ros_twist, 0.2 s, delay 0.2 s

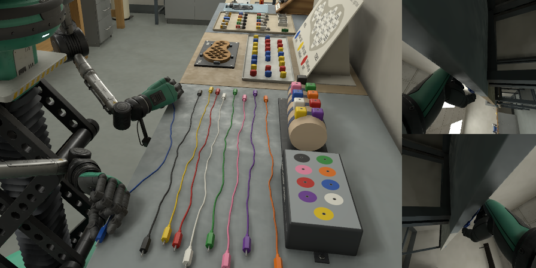R 313 -311 6, 14 -96 -22, 87 1 49, 10, tips 15 29 125, 15 65 126, 7 43 74, -9 40 65, -21 39 59. L 315 314 7, 4 97 -23, -87 -8 -48, 10, tips 15 -29 125, 15 -64 126, 7 -44 75, -10 -40 66, -21 -39 59. Base. Camera 555 -814 508, -12 86 -49, 99 14 1

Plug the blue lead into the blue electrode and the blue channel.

right_twist: {linear: {x: 0.000, y: 0.000, z: 0.000}, angular: {x: 0.00, y: 0.00, z: 0.00}}
right_gripper: {position: 0.003}
right_thumb: {thumb_x: 0.000, thumb_y: 0.029, thumb_z: 0.000}
right_index: {index_x: 0.001, index_y: -0.031, index_z: 0.000}
right_middle: {middle_x: 0.000, middle_y: 0.000, middle_z: 0.000}
right_ring: {ring_x: 0.000, ring_y: 0.000, ring_z: 0.000}
right_little: {little_x: 0.000, little_y: 0.000, little_z: 0.000}
left_twist: {linear: {x: 0.000, y: 0.000, z: 0.000}, angular: {x: 0.00, y: 0.00, z: 0.00}}
left_gripper: {position: 0.003}
left_thumb: {thumb_x: 0.001, thumb_y: -0.029, thumb_z: 0.000}
left_index: {index_x: 0.000, index_y: 0.026, index_z: 0.000}
left_middle: {middle_x: 0.000, middle_y: 0.000, middle_z: 0.000}
left_ring: {ring_x: 0.000, ring_y: 0.000, ring_z: 0.000}
left_little: {little_x: 0.000, little_y: 0.000, little_z: 0.000}
cmd_vel: {linear: {x: 0.000, y: 0.000}, angular: {z: 0.00}}
